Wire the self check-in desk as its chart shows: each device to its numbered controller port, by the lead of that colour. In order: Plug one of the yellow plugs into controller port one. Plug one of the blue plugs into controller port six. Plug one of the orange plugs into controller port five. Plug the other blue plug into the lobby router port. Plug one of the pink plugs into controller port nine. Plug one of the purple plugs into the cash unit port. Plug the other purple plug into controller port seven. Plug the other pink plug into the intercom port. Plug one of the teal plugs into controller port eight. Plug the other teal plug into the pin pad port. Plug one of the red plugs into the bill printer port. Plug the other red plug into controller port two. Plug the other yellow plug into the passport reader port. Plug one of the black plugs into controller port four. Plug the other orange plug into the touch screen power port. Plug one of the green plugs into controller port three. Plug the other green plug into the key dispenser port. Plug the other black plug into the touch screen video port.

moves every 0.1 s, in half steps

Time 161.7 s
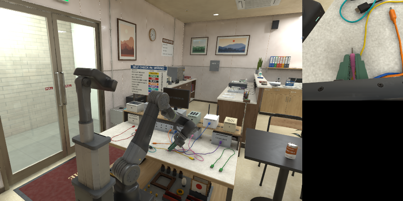C514 R538664524435576499498500600010e514560487

R499468498
R500436496499504498500
R504420491499514498500
R510426485500524500500
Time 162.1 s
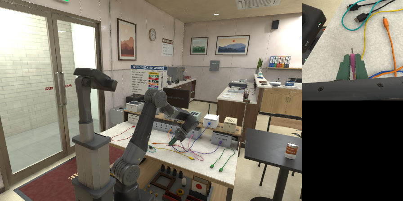C514 R539651523436577503505500600009e509556482

R515450482501532502500
R517474481501536502500
R518486480500536500500
R517486478500536500500
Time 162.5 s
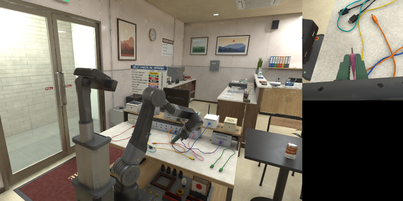C514 R543645519439577520531500595009e507552473

R517486478500538500500
R517486478500538500500
R517486478499536498500
R519488477499536498500
